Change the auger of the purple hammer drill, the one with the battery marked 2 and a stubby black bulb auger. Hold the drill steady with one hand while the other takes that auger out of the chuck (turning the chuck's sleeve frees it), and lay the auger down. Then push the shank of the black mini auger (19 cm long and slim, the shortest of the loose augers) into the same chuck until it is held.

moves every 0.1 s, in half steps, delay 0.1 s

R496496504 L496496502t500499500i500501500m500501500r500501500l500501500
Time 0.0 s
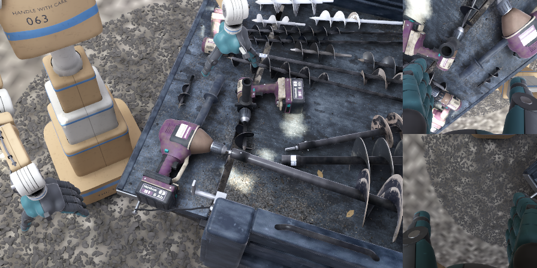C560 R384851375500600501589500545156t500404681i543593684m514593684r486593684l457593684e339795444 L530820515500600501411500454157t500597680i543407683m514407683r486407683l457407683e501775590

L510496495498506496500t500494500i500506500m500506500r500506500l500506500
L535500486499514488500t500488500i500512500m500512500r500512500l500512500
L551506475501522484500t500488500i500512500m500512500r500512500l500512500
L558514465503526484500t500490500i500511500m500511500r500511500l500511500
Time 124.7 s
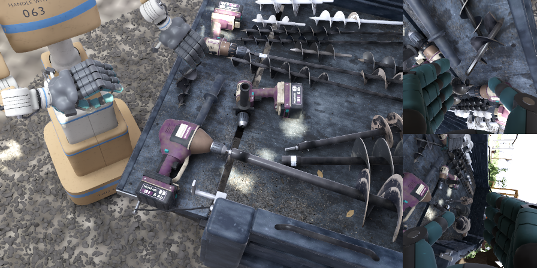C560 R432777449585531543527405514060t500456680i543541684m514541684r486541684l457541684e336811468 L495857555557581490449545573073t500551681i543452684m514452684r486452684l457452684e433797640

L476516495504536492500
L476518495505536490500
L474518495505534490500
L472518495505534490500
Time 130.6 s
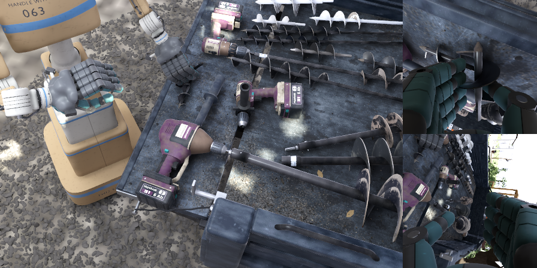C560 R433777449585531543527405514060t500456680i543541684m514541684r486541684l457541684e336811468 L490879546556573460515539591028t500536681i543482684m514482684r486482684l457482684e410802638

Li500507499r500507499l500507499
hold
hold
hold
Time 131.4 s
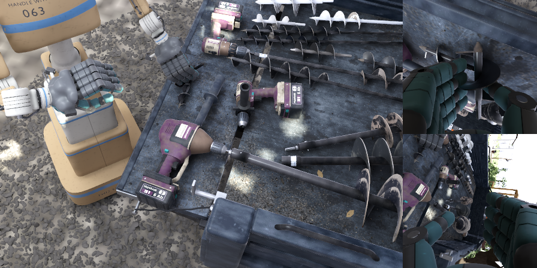C560 R433777449585531543527405514060t500456680i543541684m514541684r486541684l457541684e336811468 L490880546556573460515539591027t500536681i543484684m514484684r486484684l457484684e410802638

Lt500479493i500509496m500509496r500509496l500509496
Li500507497m500507497r500507497l500507497
Lt500484495i500507498m500507498r500507498l500507498
Lt500488496
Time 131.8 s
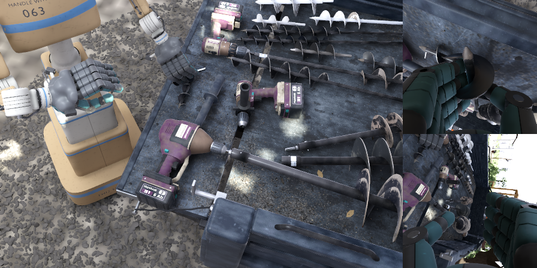C560 R433777449585531543527405514060t500456680i543541684m514541684r486541684l457541684e336811468 L490880546556573460514539591008t500524677i543491681m514491681r486491681l457491681e410802638

hold
Lt500488496i500506498m500506498r500506498l500505498
hold
Ll500505498
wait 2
L500480506502502502500
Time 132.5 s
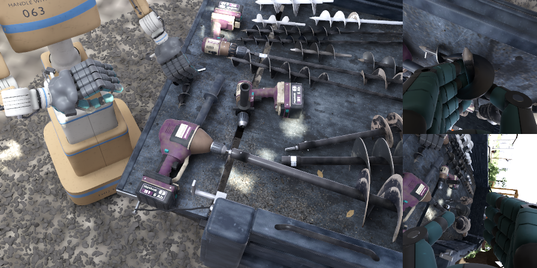C560 R433777449585531543527405514060t500456680i543541684m514541684r486541684l457541684e336811468 L490880546556573460515539591007t500525678i543492682m514492682r486492682l457492682e410802638

L501468512506506504500
L505470516508510506500
L509478520510512507500
L511482523512514507500
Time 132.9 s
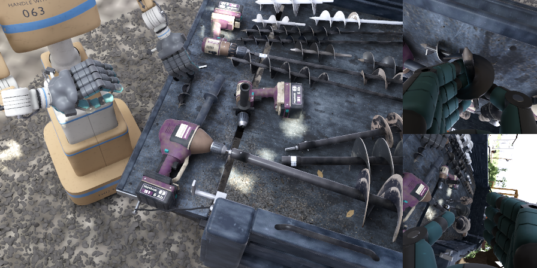C560 R433777449585531543527405514060t500456680i543541684m514541684r486541684l457541684e336811468 L492875549550577461519534592007t500525678i543492682m514492682r486492682l457492682e422795644

L511484525512514509500
L511488527512514509500
L513490529512514509500
L512492531512514509500
